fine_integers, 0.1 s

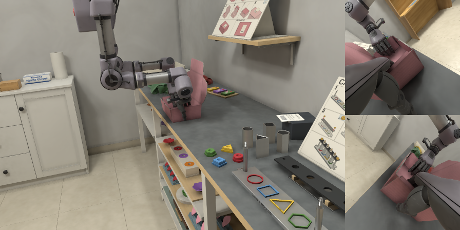R 349 -123 819, 17 6 -98, -3 100 5, 26, tips 15 35 125, 23 76 125, 5 75 125, -13 73 122, -33 69 109. L 355 115 816, 10 -2 -99, 4 100 -2, 96, tips 15 12 123, 25 -100 126, 5 -106 125, -16 -106 122, -39 -101 104. Base. Camera 49 -1466 1318, 17 93 -33, 98 -21 -8
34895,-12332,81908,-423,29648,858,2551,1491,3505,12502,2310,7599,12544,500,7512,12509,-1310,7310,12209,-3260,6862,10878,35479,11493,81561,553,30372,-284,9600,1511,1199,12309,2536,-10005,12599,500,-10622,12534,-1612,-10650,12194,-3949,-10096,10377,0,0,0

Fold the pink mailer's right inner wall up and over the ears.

34830,-12384,81903,-385,29656,885,1594,1590,4605,12002,2210,6899,12444,500,7212,12409,-1310,7010,12109,-3254,7034,10977,35311,11618,81000,565,30334,120,9600,1521,1184,12341,2440,-9229,12768,500,-10592,12538,-1616,-10584,12194,-3979,-10151,10350,3,-8,-2
